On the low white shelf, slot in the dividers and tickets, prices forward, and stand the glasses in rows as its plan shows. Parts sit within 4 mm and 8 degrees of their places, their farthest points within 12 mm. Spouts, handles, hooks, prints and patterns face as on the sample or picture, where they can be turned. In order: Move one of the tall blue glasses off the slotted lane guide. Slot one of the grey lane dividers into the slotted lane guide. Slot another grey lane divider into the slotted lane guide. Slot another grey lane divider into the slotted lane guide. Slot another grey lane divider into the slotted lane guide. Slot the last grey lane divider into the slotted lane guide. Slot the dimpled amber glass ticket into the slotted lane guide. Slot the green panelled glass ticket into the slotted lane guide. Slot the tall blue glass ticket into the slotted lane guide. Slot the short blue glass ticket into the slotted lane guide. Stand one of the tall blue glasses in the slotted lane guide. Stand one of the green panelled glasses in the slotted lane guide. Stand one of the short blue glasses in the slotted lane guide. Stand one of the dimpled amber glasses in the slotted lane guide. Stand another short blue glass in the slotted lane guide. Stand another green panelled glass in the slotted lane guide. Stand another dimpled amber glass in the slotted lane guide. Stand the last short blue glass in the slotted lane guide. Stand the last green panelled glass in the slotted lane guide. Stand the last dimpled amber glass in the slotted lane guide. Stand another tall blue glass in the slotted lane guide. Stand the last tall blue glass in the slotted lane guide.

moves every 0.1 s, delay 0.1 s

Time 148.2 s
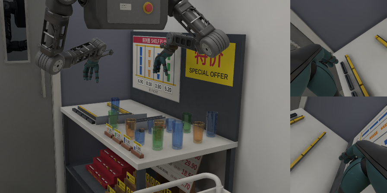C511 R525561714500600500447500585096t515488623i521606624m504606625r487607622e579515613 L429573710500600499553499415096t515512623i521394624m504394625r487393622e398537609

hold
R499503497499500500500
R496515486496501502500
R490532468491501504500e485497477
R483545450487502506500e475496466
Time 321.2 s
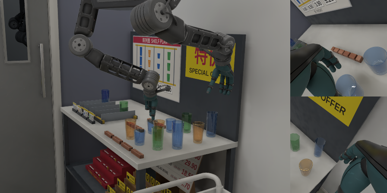C511 R577563580476597503566514574096t515488623i521606624m504606625r487607622e507492503 L513607643500600500501500400067t515494624i523413626m507412625r490460566e430521623

L501520501
L500518501
L500511500
hold
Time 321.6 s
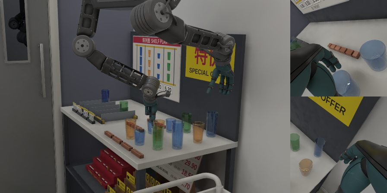C511 R577563580476597503566514574096t515488623i521606624m504606625r487607622e507492503 L513615644500600500501500400067t515494624i523413626m507412625r490460566e433521623

L501500500
Lt500494500i500504500m500505500
hold
Li500504500m500505500
Lt500496500i500504500m500505500
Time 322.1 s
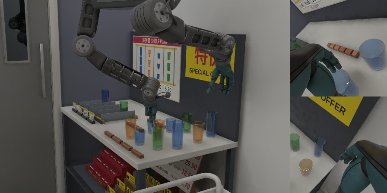C511 R577563580476597503566514574096t515488623i521606624m504606625r487607622e507492503 L513615644500600500501500400059t515490624i523415626m507416625r490460566e434522623

Lt500496500i500505500m500505500
Lt500496500i500505500m500505500
Lt500496500i500505500m500505500
Lt499496500i500505500m500506500
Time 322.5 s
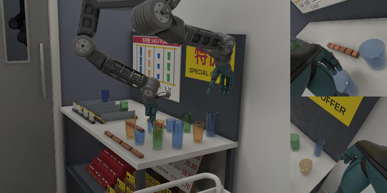C511 R577563580476597503566514574096t515488623i521606624m504606625r487607622e507492503 L513615644500600500501500400049t516486624i523421626m506422626r490460566e434522623

Lt499501500i500505500m500500499
Lt500499500i500501500m500501500
Lt501492499i500502499m500504499r500500499
Lt501484498i500505499m500508498r500500497
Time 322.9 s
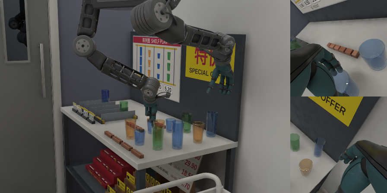C511 R577563580476597503566514574096t515488623i521606624m504606625r487607622e507492503 L513615644500600500501500400048t515487625i523425626m506423625r490460566e434522623

L500499500t502481497i499508499m500509498
L500493500t501482497r500500497
L500486500t501482497i499509499m499510498r500500497
L500481500m499511497
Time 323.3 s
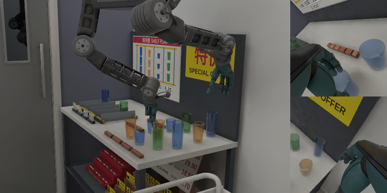C511 R577563580476597503566514574096t515488623i521606624m504606625r487607622e507492503 L513614644500600500501500400045t516484624i523425626m507424626r490460563e433522623

L500482500r500500497
L500488500
Lm500510497r500499497
hold
